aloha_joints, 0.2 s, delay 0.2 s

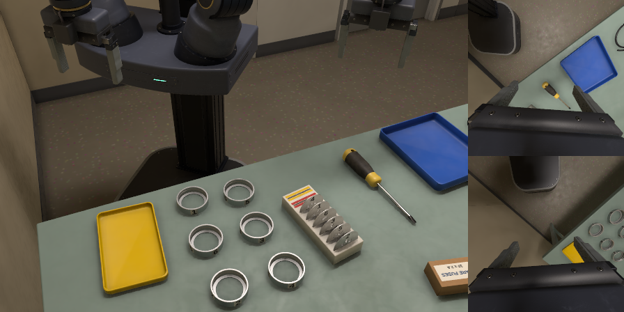R joints -33 43 12 78 -23 75 52, 440 69 1048, 0 0 -100, 0 100 0, 110. L joints 56 -1 -10 98 -9 65 -64, 182 568 1035, 0 0 -100, 0 100 0, 110. Torso joints 523. Camera 1033 581 1491, -69 -26 -67, -34 94 -1
[0.982, -0.016, -0.177, 1.711, -0.155, 1.128, -1.115, 1.00, -0.577, 0.744, 0.205, 1.363, -0.407, 1.316, 0.904, 1.00, 0.523]

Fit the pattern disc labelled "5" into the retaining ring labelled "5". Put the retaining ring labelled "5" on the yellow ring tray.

[0.971, 0.009, -0.169, 1.699, -0.146, 1.120, -1.123, 0.64, -0.578, 0.777, 0.203, 1.334, -0.380, 1.315, 0.937, 0.80, 0.523]
